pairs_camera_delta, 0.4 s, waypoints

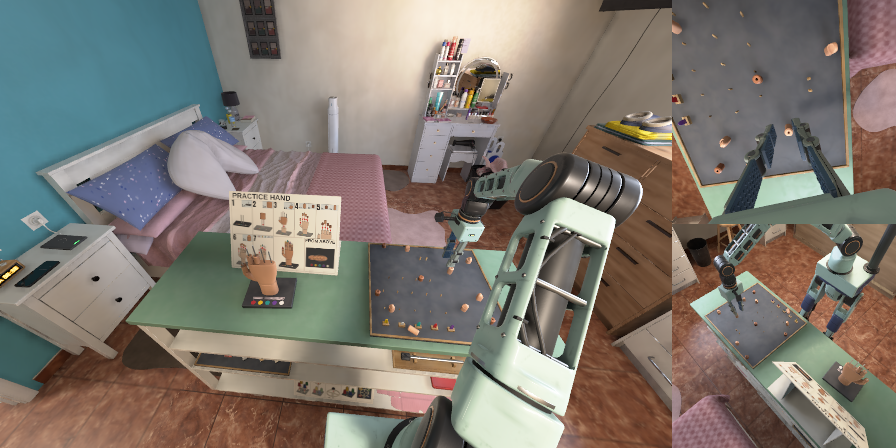R 407 120 824, -1 77 64, 1 -64 77, 30. Base. Camera 1543, 0 -76 -65

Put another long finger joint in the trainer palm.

position x=+26 y=+5 z=+9 rotation rx=+0.4 ry=+0.3 rz=-0.2 | base forward=+0 left=+0 turn_left=+0.0
